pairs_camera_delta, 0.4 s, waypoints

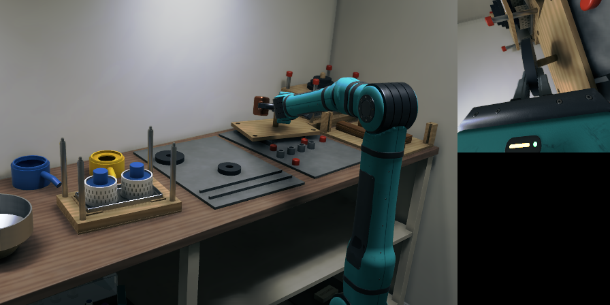R 205 -164 2124, 5 -6 100, -8 99 6, 16. Base. Camera 749, 6 -93 -36

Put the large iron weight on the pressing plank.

position x=-16 y=-27 z=+53 rotation rx=+14.9 ry=+1.2 rz=-0.9 grip=-16 | base forward=+0 left=+0 turn_left=+0.0
